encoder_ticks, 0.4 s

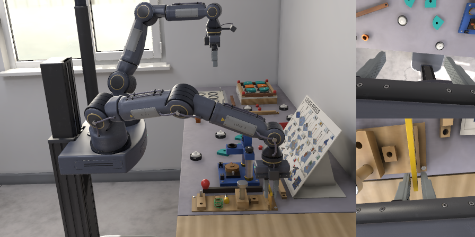R joints 19 70 9 38 -30 69 -96, 651 -368 62, 0 0 -100, 100 -1 0, 19. L joints -12 23 0 71 -20 91 12, 497 218 411, 0 0 -100, 0 -100 0, 110. Torso joints 578. Base. Camera 409 -1522 772, -5 94 -34, 100 4 -5
2265,2847,2151,2482,1710,2830,958,19,1914,2307,2045,2850,1826,3081,2184,110,578,0,0,2048

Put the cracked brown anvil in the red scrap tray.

2259,2798,2155,2528,1718,2832,978,19,1914,2307,2045,2851,1826,3081,2184,110,578,0,0,2048
